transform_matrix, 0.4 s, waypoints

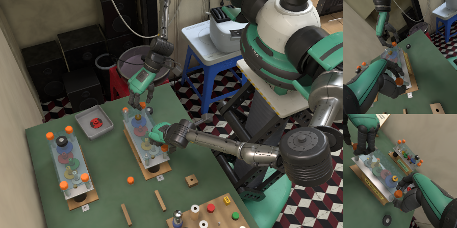R 423 -166 144, 1 0 -100, 96 29 1, 27, tips 15 26 124, 24 68 125, 6 68 125, -10 40 65, -21 39 59. L 417 37 142, -2 0 -100, -19 98 1, 26, tips 15 -26 124, 25 -66 125, 6 -68 125, -10 -41 64, -21 -40 58. Base. Camera 665 627 1085, -26 -58 -77, -91 41 0
right matrix: -0.292 0.957 0.008 0.423 0.957 0.292 0.003 -0.166 0.001 0.008 -1.000 0.144; gripper: 0.027; thumb: 0.015 0.026 0.124; index: 0.024 0.068 0.125; middle: 0.006 0.068 0.125; ring: -0.010 0.040 0.065; little: -0.021 0.039 0.059
left matrix: -0.981 -0.195 -0.017 0.417 -0.195 0.981 0.005 0.037 0.016 0.008 -1.000 0.142; gripper: 0.026; thumb: 0.015 -0.026 0.124; index: 0.025 -0.066 0.125; middle: 0.006 -0.068 0.125; ring: -0.010 -0.041 0.064; little: -0.021 -0.040 0.058
base: 0.000 0.000 0.000

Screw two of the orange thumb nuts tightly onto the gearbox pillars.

right matrix: -0.627 0.779 -0.002 0.424 0.779 0.627 0.005 -0.166 0.005 0.002 -1.000 0.143; gripper: 0.026; ring: -0.010 0.041 0.064
left matrix: -0.831 -0.557 -0.013 0.424 -0.557 0.831 0.006 0.039 0.007 0.013 -1.000 0.141; index: 0.024 -0.067 0.125; ring: -0.010 -0.041 0.065
base: 0.001 0.000 0.000
